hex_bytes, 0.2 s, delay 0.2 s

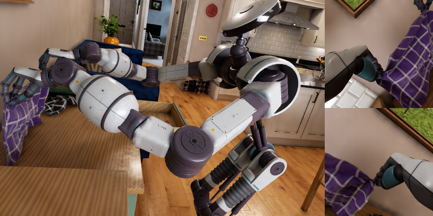R -543 338 1178, -57 81 -11, -80 -58 -13, 0, tips 19 49 154, 30 60 154, 10 62 155. L -475 343 790, -56 82 -9, 79 50 -34, 0, tips 22 -47 154, 30 -65 156, 5 -58 152. Base. Camera 1436, 5 35 93, 99 -15 0

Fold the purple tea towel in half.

7FD6DF775800800800FFF80080080080080080080080080088A900775800800800FFF800800800800800800800800800800800800
